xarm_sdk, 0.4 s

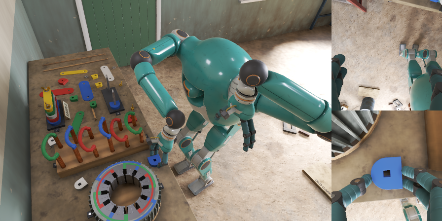R 459 181 21, 30 -6 -95, -20 -98 0, 47, tips 0 -32 146, 12 31 147, -12 32 147. L 269 357 271, 0 0 -100, 0 -100 0, 126, tips 0 75 145, 12 -74 147, -12 -74 147. Base. Camera 739 648 846, -40 -59 -70, -85 53 3
right.set_servo_cartesian([458.9, 180.9, 20.9, -180.0, -17.6, -11.4])
right.set_gripper_position(314)
right.move_thumb(0.0, -32.0, 145.7)
right.move_index(11.5, 31.3, 146.6)
right.move_middle(-11.5, 32.0, 146.5)
left.set_servo_cartesian([268.6, 356.9, 271.1, 180.0, 0.0, 0.0])
left.set_gripper_position(850)
left.move_thumb(0.0, 75.1, 145.4)
left.move_index(11.5, -74.1, 146.5)
left.move_middle(-11.5, -74.1, 146.5)
base.move(0.0, 0.0, 0.0)

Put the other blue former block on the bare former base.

right.set_servo_cartesian([458.9, 181.0, 25.0, -179.9, -17.6, -11.4])
right.set_gripper_position(197)
right.move_thumb(0.0, -15.9, 141.4)
right.move_index(11.5, 19.8, 144.1)
right.move_middle(-11.5, 21.4, 144.6)
